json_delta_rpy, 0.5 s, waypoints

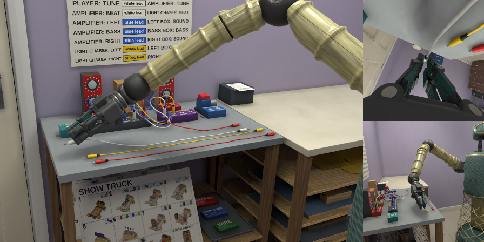R 964 24 71, 39 75 -53, -90 42 -7, 11. Base. Camera 131 739 503, 51 -79 -34, -83 -55 3

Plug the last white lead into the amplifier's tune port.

{"arm": {"position": {"x": 14.8, "y": -28.4, "z": 91.2}, "rotation": {"roll": -29.1, "pitch": -1.9, "yaw": 20.8}, "grip": 0.00}}
